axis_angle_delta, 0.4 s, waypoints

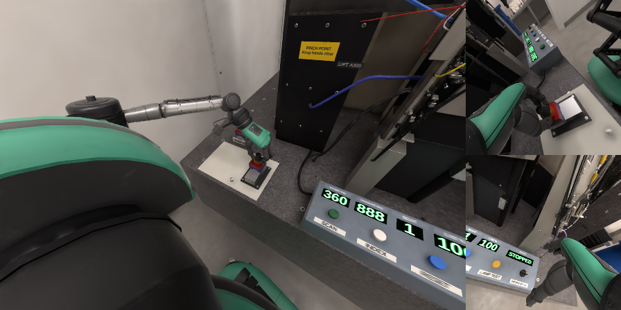R 455 -360 992, 0 0 -100, 100 0 0, 96, tips 15 -12 123, 21 106 124, 4 106 125, -13 107 122, -28 104 102. L 435 304 810, 0 2 -100, -23 97 2, 23, tips 16 -29 124, 23 -68 125, 5 -67 125, -10 -43 56, -22 -42 51. Base. Head 45 41. Camera 130 60 1258, 42 54 -73, 70 -71 -12

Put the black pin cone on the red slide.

right position: 0.0 0.0 0.0
left position: 0.2 -0.1 0.0; rotation: 0.01 0.02 -1.00 53.4; gripper: 0.9; thumb: 0.0 -2.3 -0.8; index: -0.1 1.3 -0.3; middle: 0.1 0.9 -0.3; ring: 0.0 0.0 0.0; little: 0.1 0.1 0.1
base: 0.0 0.0 0.0
